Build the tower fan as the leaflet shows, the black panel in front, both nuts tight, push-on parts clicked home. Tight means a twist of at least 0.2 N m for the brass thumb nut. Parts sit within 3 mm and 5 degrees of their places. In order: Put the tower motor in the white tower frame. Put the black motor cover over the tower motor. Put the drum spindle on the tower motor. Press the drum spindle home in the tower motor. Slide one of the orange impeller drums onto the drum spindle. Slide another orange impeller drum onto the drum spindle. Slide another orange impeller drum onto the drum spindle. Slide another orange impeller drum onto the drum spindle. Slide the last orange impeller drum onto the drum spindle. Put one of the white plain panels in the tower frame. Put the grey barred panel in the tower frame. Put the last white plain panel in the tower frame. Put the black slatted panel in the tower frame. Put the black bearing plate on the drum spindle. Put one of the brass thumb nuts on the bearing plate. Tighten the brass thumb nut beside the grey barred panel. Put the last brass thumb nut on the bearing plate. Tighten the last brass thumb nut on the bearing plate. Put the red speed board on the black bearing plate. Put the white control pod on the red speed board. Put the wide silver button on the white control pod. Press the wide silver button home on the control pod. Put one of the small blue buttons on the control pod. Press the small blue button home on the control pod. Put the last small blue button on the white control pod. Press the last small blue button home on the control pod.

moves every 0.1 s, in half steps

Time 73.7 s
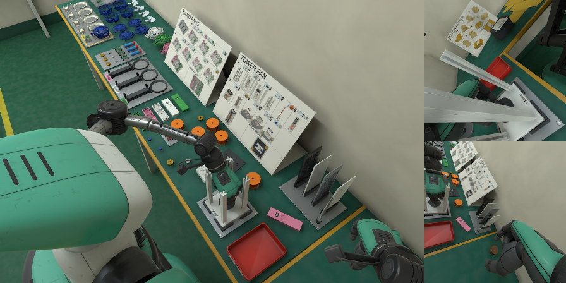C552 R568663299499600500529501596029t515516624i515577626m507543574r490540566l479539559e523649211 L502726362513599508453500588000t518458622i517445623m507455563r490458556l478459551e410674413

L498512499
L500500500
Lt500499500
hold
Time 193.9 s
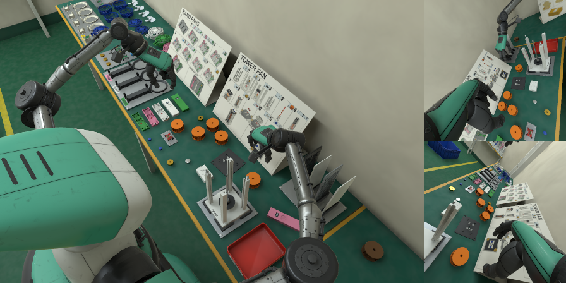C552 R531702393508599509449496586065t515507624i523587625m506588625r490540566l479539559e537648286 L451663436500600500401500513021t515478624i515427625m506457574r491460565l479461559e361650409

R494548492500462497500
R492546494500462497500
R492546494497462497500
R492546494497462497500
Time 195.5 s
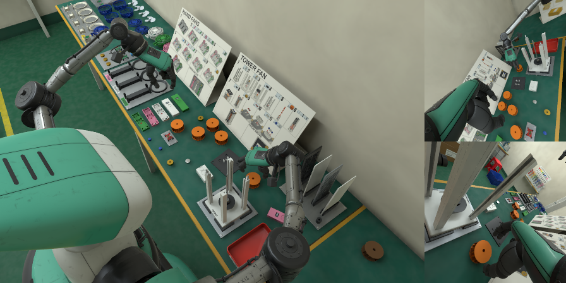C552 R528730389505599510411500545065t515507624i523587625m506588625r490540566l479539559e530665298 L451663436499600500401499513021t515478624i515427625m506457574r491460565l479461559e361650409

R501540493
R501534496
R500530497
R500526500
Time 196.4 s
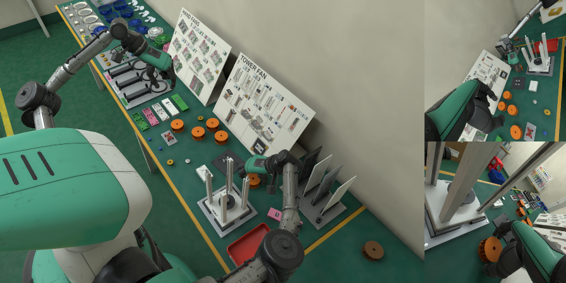C552 R528739389505599511411500545065t515507624i523587625m506587625r490540566l479539559e528671298 L451663436499600500401499513021t515478624i515427625m506457574r491460565l479461559e361650409

R500498497500502500500
Rt500504500i500494500m500495500
Rt500504500i500495500m500495500
Rt500504500i500495500m500495500
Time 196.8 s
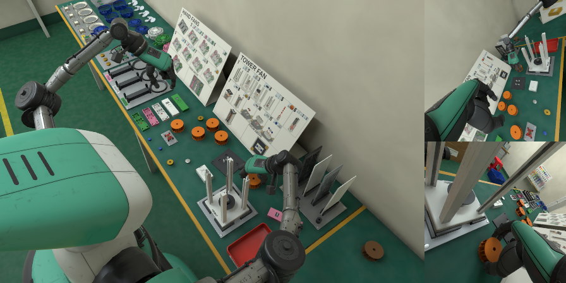C552 R528739389505599510411500546053t515512625i523579625m506580626r490540566l479539559e529670298 L451663436499600500401499513021t515478624i515427625m506457574r491460565l479461559e361650409

Rt500504500i500495500m500495500
Rt500499500i500501500m500495500
Rt500504500i500499500m500498499
Rt501510499i500496500m500497499r500501498l500500498
Rt501517498i499493499m500495498r500500497l501500497
Rt501515498m500494498r500500497
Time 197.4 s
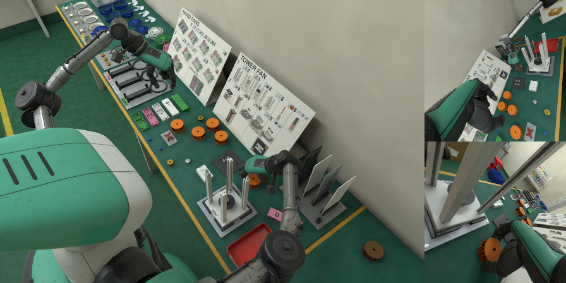C552 R528739389505599510411500546049t515514624i524577625m506578625r490540563l479539557e529670298 L451663436499600500401499513021t515478624i515427625m506457574r491460565l479461559e361650409

Rt501515498i499492499m500491498r500500497l501501497
Rt502515498
hold
Rt501515498
Rm500492499
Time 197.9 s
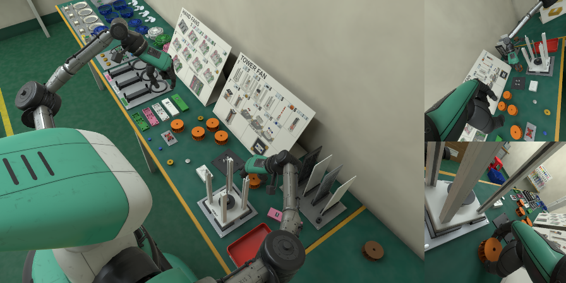C552 R528739389505599510411500546048t516514624i524577625m506577625r490540561l479540555e529670298 L451663436499600500401499513021t515478624i515427625m506457574r491460565l479461559e361650409

Rt500515498
Rt499515498
hold
hold
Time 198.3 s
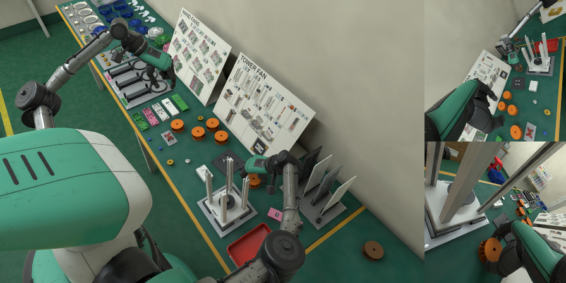C552 R528739389505599510411500546048t515514624i524577625m506578626r490540561l479540555e529670298 L451663436499600500401499513021t515478624i515427625m506457574r491460565l479461559e361650409

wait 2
Lt500501501i500499501m500500501
Lt500508502i501491502m499499512
Lt500520502i504479502m498487534
Lt500528499i504476499m499458546
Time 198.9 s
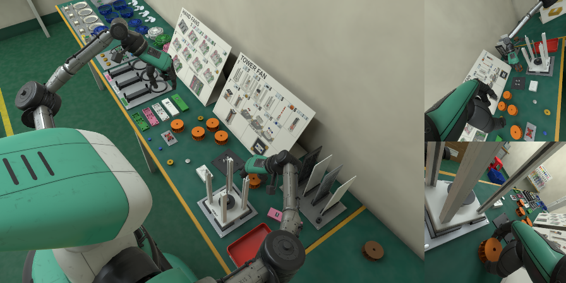C552 R528739389505599510411500546048t514514624i524577625m506578626r490540561l479540555e529670298 L451663436499600500401499513037t515488626i517416628m505455591r491460565l479461559e361650409

Lt500525497i506478497m500446536
Li505488497m502453514
Lm502475501
Lm501490499
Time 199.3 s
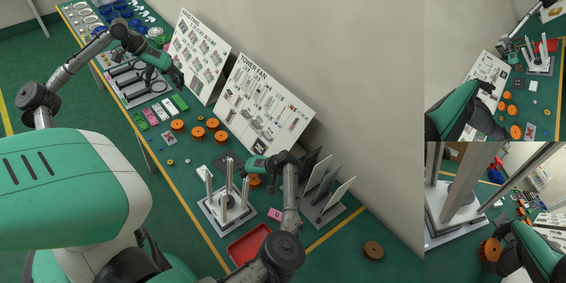C552 R528739389505599510411500546048t514514624i524577625m506578626r490540561l479540555e529670298 L451663436499600500401499513096t515512623i523395624m506397626r491460565l479461559e361650409

hold
R498496499 L501502496
R498482499 L508520478490496499500
R500462500 L516544456479490497500
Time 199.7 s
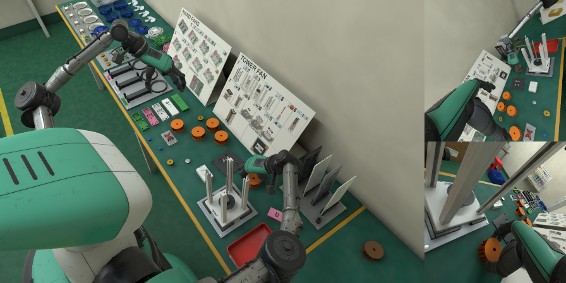C552 R528737388505599510411500546048t514514624i524577625m506578626r490540561l479540555e529670297 L452665434500600497401500512096t515512623i523394624m507394625r491460565l479461559e360650408

R501444498e514468493 L522560440474486496500
R500428500 L524566434471484497500
R497414497500502500500 L526566433470484495500
R497404495500506500500 L526568433467484496500
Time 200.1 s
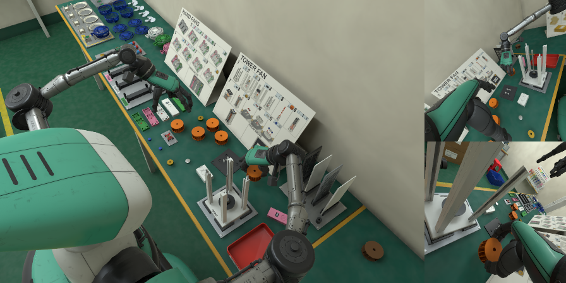C552 R528723388506599511411500546048t514514624i524577625m506578626r490540561l479540555e533662295 L458679420504597476400504500096t515512623i523394624m507394625r491460565l479461559e355649405

R496398492499508502500e518448479 L526568433467484496500
R495394490499512502500e517444477 L524568434468484494500
R492394491500514500500e514448475 L524570434470484495500
R492392491500512500500e508450478 L524570434470484495500
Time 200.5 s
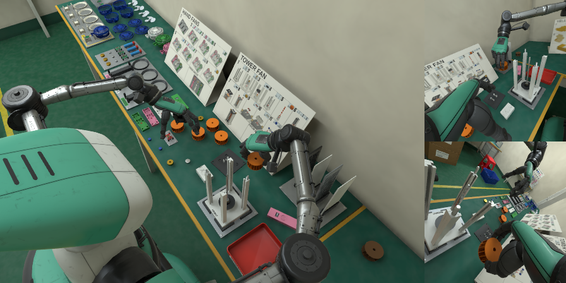C552 R527700387507599510416500554048t514514624i524577625m506578626r490540561l479540555e536651289 L463694405511589455401505487096t515512623i523394624m507394625r491460565l479461559e353650404

R493392489499512502500e504450483 L524570434468484494500
R493394489499512502500e502450486 L524570434467484496500
R492394491500512500500e499450489 L524570431469484497500
R491394489500514500500e498452487 L524570431471484497500
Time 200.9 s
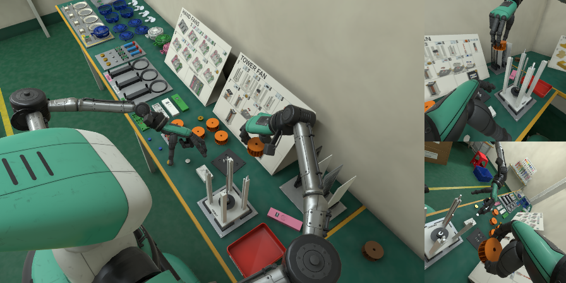C552 R525677385507599509421500561048t514514624i524577625m506578626r490540561l479540555e537640286 L469708389520575437403503474096t515512623i523394624m507394625r491460565l479461559e355654405

R478404476500516500500e501456474 L521562439474486496500
R461422462499518502500e504460459 L518552447479488497500
R445464448499518502500e510470442 L512538461484492497500
R433510437500518500500 L508524475491494498500
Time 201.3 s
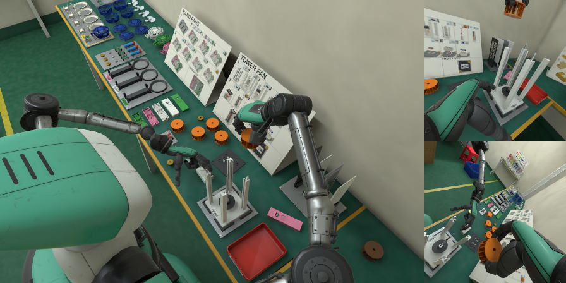C552 R518661377508599508430500571048t514514624i524577625m506578626r490540561l479540555e538632277 L473719378527563427406500465096t515512623i523394624m507394625r491460565l479461559e359660407

R429542435500516500500 L503512490496496499500
R434550441499514502500
R450552457499508502500 L500500500
R468546473499504502500
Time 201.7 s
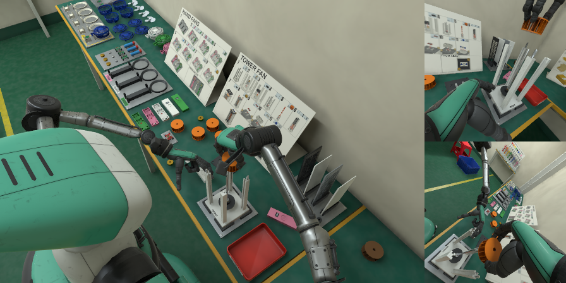C552 R504671365509599507437500578048t514514624i524577625m506578626r490540561l479540555e540634264 L474721376529561426407500464096t515512623i523394624m507394625r491460565l479461559e359661407

R485528487e503502487
hold
R498500499500500500500
hold
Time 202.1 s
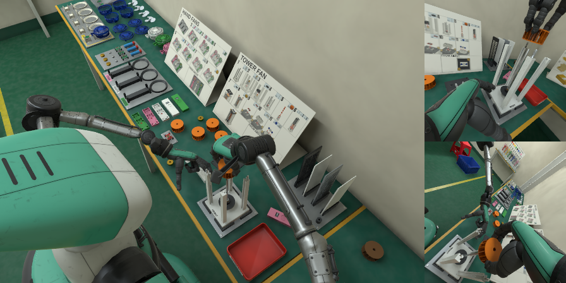C552 R502675363509599507438500579048t514514624i524577625m506578626r490540561l479540555e540634263 L474721376529561426407500464096t515512623i523394624m507394625r491460565l479461559e359661407

hold
hold
R498514499
R497528497
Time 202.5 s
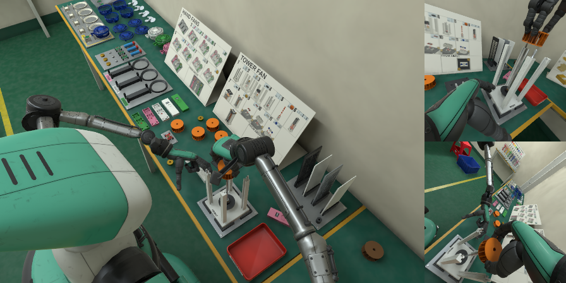C552 R502677363509599507438500578048t514514624i524577625m506578626r490540561l479540555e540634263 L474721376529561426407500464096t515512623i523394624m507394625r491460565l479461559e359661407

R497522497
hold
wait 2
R500502500
R502506501
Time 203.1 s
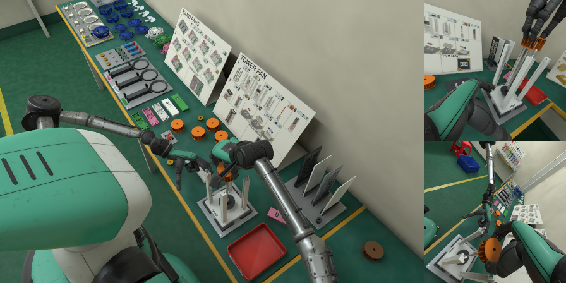C552 R502679363509599507438500579048t514514624i524577625m506578626r490540561l479540555e540636262 L474721376529561426407500464096t515512623i523394624m507394625r491460565l479461559e359661407

R502510501
R500510500
R498510499
R500506500
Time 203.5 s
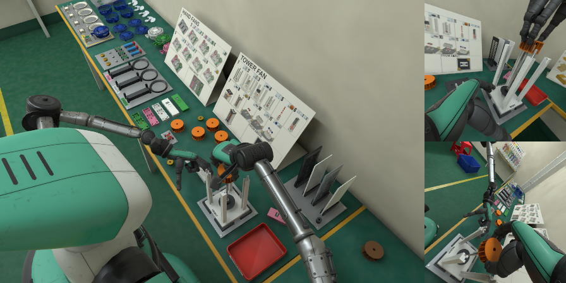C552 R502682363509599507438500578048t514514624i524577625m506578626r490540561l479540555e541636263 L474721376529561426407500464096t515512623i523394624m507394625r491460565l479461559e359661407

R500502500
R500500500
hold
hold
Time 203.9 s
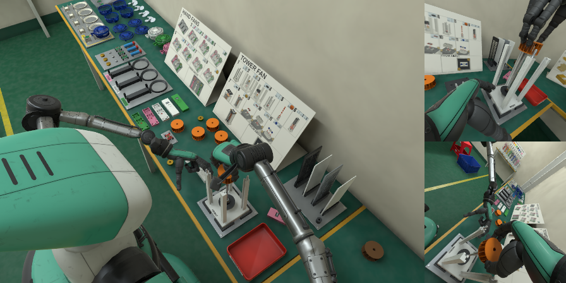C552 R502682363509599507438500578048t514514624i524577625m506578626r490540561l479540555e541637263 L474721376529561426407500464096t515512623i523394624m507394625r491460565l479461559e359661407

L509500487
R500500500 L523500470500502500500
R500520500 L529498459
R500546500 L529496459
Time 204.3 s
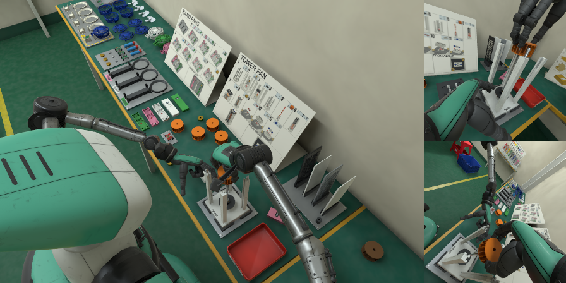C552 R502685363509599507438500578048t514514624i524577625m506578626r490540561l479540555e541637263 L479720370528561426406500465096t515512623i523394624m507394625r491460565l479461559e363664408

R501562498501500498500e502514501 L528498461
R502566501e503516500 L526498467
R502566501 L517498477
R500566500
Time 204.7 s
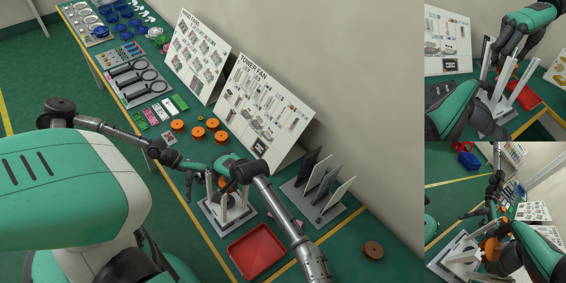C552 R502699363510599507438500578048t514514624i524577625m506578626r490540561l479540555e541642263 L483720364528561426406500465096t515512623i523394624m507394625r491460565l479461559e368667410

R500558500
R500548500
R500528500
R500510500
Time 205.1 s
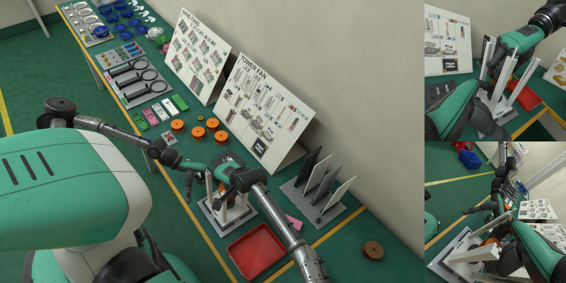C552 R502708363510599508438500578048t514514624i524577625m506578626r490540561l479540555e542646264 L483720364528561426406500465096t515512623i523394624m507394625r491460565l479461559e368668410

hold
hold
R500498500t501509499i499496499m500495499
Rt500502500i500499500m500499500
R500496500t500499500i500501500m500501500
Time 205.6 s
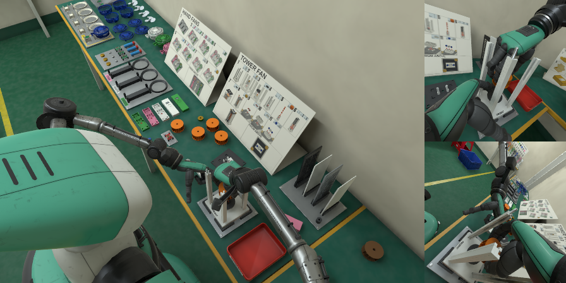C552 R502708363510599508438500578050t515512624i524577625m507578626r490540561l479540555e542646264 L483720364528561426406500465096t515512623i523394624m507394625r491460565l479461559e368667410

R500492500t500499500i500502500m500502500
R500482500t500498500i500502500m500502500
R500468500t500498500i500503500m500503500
R500442500t500494500i500508500m500508500r500500502l500500501e497470497
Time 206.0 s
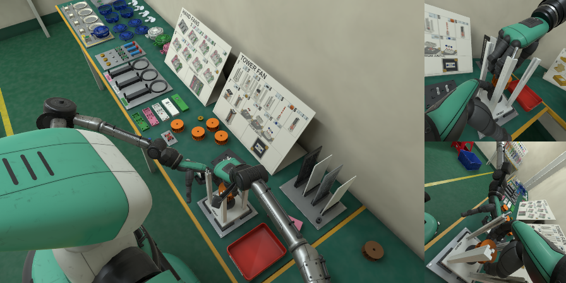C552 R502703363510599508438500578056t515510624i524580625m507581626r490540561l479540555e542645263 L483720364528561426406500465096t515512623i523394624m507394625r491460565l479461559e368667410

R500418500t500495500l500500502 L500502500
R498408499t500497500i500505500r500500503 L498512499502500501500
R498410499m500501499l500500502 L500522497
R500426500r500500502 L501526498
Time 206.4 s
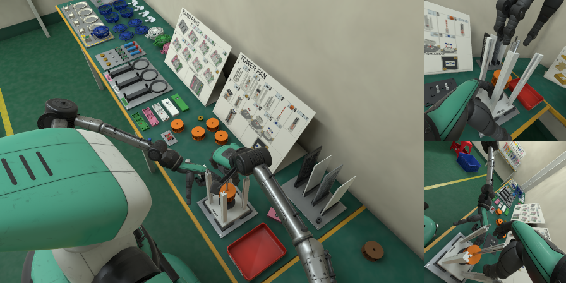C552 R502683363510599508438500578066t515506624i524587625m507587625r490540564l479540557e541638262 L483723364528562426406500465096t515512623i523394624m507394625r491460565l479461559e369668410

R500446500r500500502l500500502 L500528500
R500472500 L497526503500498500500
Re497488500 L498520506
Rl500499501 L495516509
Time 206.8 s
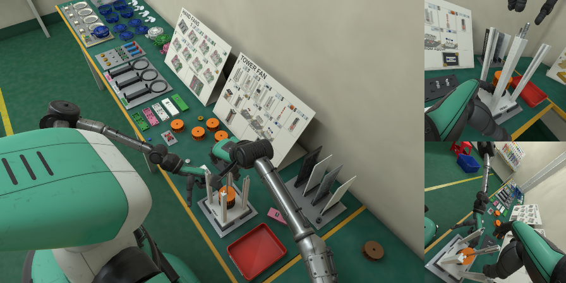C552 R502678363510599508438500578066t515506624i524587625m507587625r490540566l479540559e540635262 L483729364528562427407500464096t515512623i523394624m507394625r491460565l479461559e370670410

L491510513
L484504525
L476498535
L473494538
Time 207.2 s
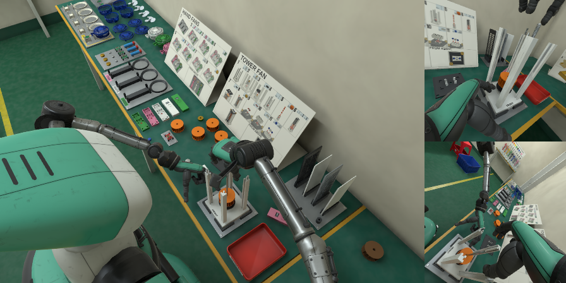C552 R502679363510599508438500578066t515506624i524587625m507587625r490540566l479539560e540635262 L479729370528562427407500464096t515512623i523394624m507394625r491460565l479461559e366669409

L475494539
L476494537
L478494532
L487496518
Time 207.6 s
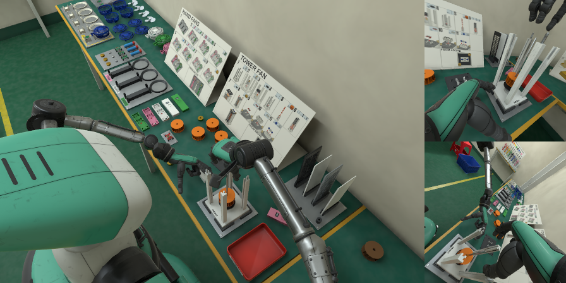C552 R502679363510599508438500578066t515506624i524587625m507587625r490540566l479539560e540635262 L474728378528562427407500464096t515512623i523394624m507394625r491460565l479461559e361666407

hold
hold
hold
R508470491500504500500 L486476522t500490501i500505501m500505500
R519446477499510502500 L474454549503500503500t500484501i500511501m500511500
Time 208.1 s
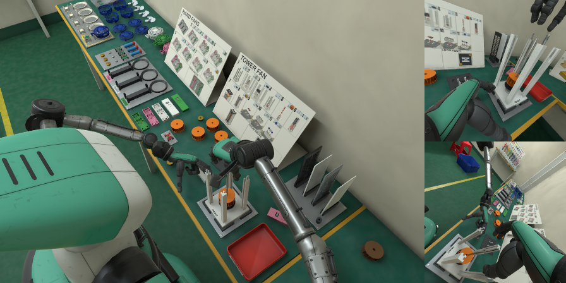C552 R503676362510599508439500579066t515506624i524587625m507587625r490540566l479539560e540634261 L473727380528562427407500464096t515510624i523396625m506395625r491460565l479461559e360664406

R542454454499518502500 L489454569515502504500t500485501i500513501m500512500
R563476438497526503500 L510468577525502508500t500494500i500512500m500512500
R575490430499530504500 L529484577532502512500t500496500i500504500m500505500
R576492429499530504500e483512412 L540496573534502513500i500504500m500505500
